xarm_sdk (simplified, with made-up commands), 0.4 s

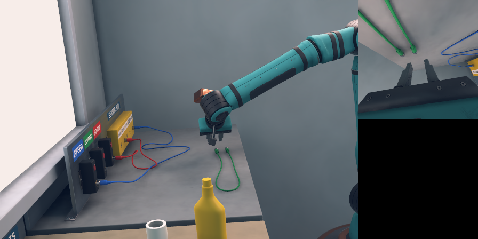R 611 111 61, 27 -68 -68, 93 37 0, 31. Camera 123 1679 507, 36 -91 -22, -93 -35 -10
arm.set_servo_cartesian([611.5, 111.4, 61.0, 179.6, 47.1, 111.3])
arm.set_gripper_position(242)

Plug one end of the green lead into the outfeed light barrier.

arm.set_servo_cartesian([606.4, 111.7, 58.4, 180.2, 46.8, 110.1])
